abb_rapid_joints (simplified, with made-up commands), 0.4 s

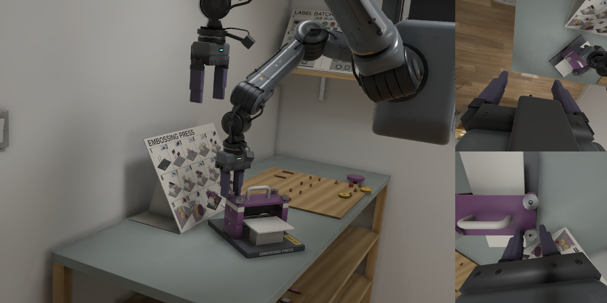R joints 102 -12 -132 78 -48 20 -152, 478 60 990, 1 -1 -100, 42 91 -1, 34. L joints -23 139 34 114 -70 40 146, 432 315 1300, 0 0 -100, 0 -100 0, 94. Torso joints 628. Base. Camera -181 1391 1459, 44 -87 -23, -88 -47 8
T_ROB_R: MoveAbsJ [102.4,-12.2,-132.5,77.5,-48.2,20.4,-152.2], v10, fine, tool0;
T_ROB_R: g_MoveTo 34.2;
T_ROB_L: MoveAbsJ [-23.2,138.8,33.7,113.6,-69.6,39.6,145.5], v10, fine, tool0;
T_ROB_L: g_MoveTo 94.0;
Set_torso [627.7];
Set_base [0.0,0.0,0.0];

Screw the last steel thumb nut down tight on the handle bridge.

T_ROB_R: MoveAbsJ [102.6,-12.3,-132.9,77.6,-47.6,20.6,-154.0], v10, fine, tool0;
T_ROB_R: g_MoveTo 0.2;
Set_base [0.2,-0.1,0.0];
